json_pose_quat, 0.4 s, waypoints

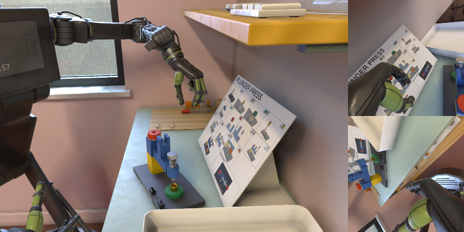R 417 -188 102, -41 90 17, 33 32 -89, 96, tips 15 -12 123, 21 106 124, 4 106 125, -13 107 122, -28 104 102. L 536 245 226, 5 -17 -98, -100 1 -5, 29, tips 15 -25 124, 23 -68 125, 6 -71 125, -10 -40 66, -21 -39 60. Base. Camera 888 -500 504, -45 82 -37, 88 47 -3
{"right": {"position": [0.417, -0.188, 0.102], "rotation": [0.765, -0.584, -0.271, -0.008], "gripper": 0.096, "thumb": [0.015, -0.012, 0.123], "index": [0.021, 0.106, 0.124], "middle": [0.004, 0.106, 0.125], "ring": [-0.013, 0.107, 0.122], "little": [-0.028, 0.104, 0.102]}, "left": {"position": [0.536, 0.245, 0.226], "rotation": [0.042, 0.700, -0.709, 0.077], "gripper": 0.029, "thumb": [0.015, -0.025, 0.124], "index": [0.023, -0.068, 0.125], "middle": [0.006, -0.071, 0.125], "ring": [-0.010, -0.040, 0.066], "little": [-0.021, -0.039, 0.060]}, "base": [0.000, 0.000, 0.000]}

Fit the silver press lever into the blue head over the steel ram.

{"right": {"position": [0.417, -0.188, 0.101], "rotation": [0.765, -0.585, -0.271, -0.008]}, "left": {"position": [0.507, 0.342, 0.216], "rotation": [0.009, 0.623, -0.781, 0.035], "gripper": 0.024, "thumb": [0.015, -0.027, 0.124], "index": [0.023, -0.066, 0.125], "middle": [0.006, -0.066, 0.125], "ring": [-0.010, -0.040, 0.067], "little": [-0.021, -0.038, 0.060]}}
